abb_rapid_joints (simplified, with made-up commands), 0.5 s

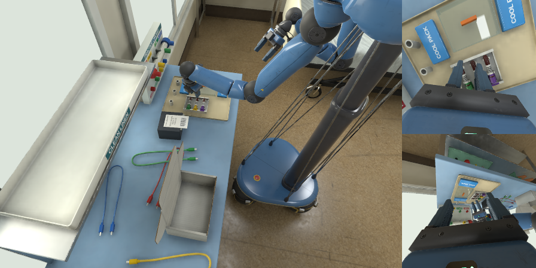R joints -11 -17 140 27 -97 -39, 358 -62 1057, 30 51 -80, -86 51 0, 78. L joints 15 16 82 19 -98 75, 540 262 909, 8 -31 -95, -99 3 -9, 29. Torso joints 786. Base. Camera -78 983 1860, 36 -45 -81, -78 -63 1
T_ROB_R: MoveAbsJ [-10.6,-17.0,140.5,26.8,-96.8,-39.2], v10, fine, tool0;
T_ROB_R: g_MoveTo 77.7;
T_ROB_L: MoveAbsJ [14.7,16.5,81.6,19.1,-97.9,75.1], v10, fine, tool0;
T_ROB_L: g_MoveTo 29.4;
Set_torso [785.7];
Set_base [0.0,0.0,0.0];

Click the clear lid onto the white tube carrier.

T_ROB_L: MoveAbsJ [6.7,17.6,81.8,12.6,-99.8,61.6], v80, fine, tool0;
T_ROB_L: g_MoveTo 32.4;
Set_base [-0.1,0.0,0.0];
